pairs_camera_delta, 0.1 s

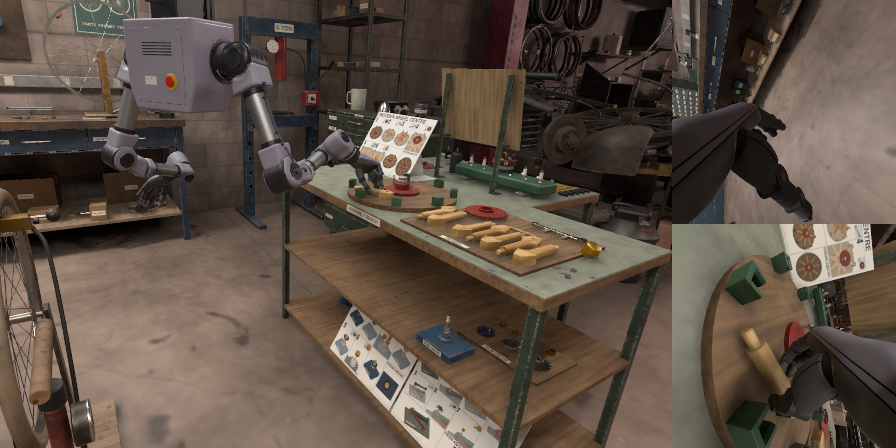R 140 -125 1558, 38 92 -5, 64 -23 73, 34, tips 15 22 124, 23 71 125, 5 71 125, -11 40 66, -27 38 60. L -797 -89 1850, -30 94 -15, 74 13 -66, 96, tips 15 12 123, 26 -105 124, 5 -106 125, -16 -106 122, -40 -102 103. Base. Camera 1232, 4 -94 -33

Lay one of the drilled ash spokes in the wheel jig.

R: position x=+0 y=+0 z=+0 grip=-9 thumb thumb_x=+0 thumb_y=+5 thumb_z=+0 index index_x=+0 index_y=-4 index_z=+0 middle middle_x=+0 middle_y=-5 middle_z=+0 ring ring_x=+0 ring_y=+0 ring_z=-1 little little_x=+0 little_y=+0 little_z=-1 | L: position x=+0 y=+0 z=+0 | base forward=+0 left=+0 turn_left=+0.0
